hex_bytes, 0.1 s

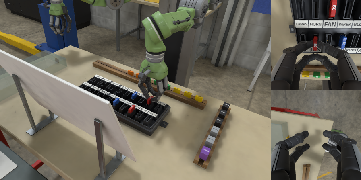R -383 414 1081, 0 100 0, 39 0 92, 32, tips 18 -24 146, 18 24 146, -18 24 146, -18 -24 146. L 81 459 591, 4 100 -2, -82 4 57, 1, tips 18 7 145, 18 -10 145, -18 -5 145, -18 3 145. Base. Camera 530, 2 59 80, 100 -4 0

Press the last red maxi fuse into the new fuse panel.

800800800800800800BDA8008008008008008008008008008008008007FF7FD817800800800FFF800800800800800800800800800800800800800800800
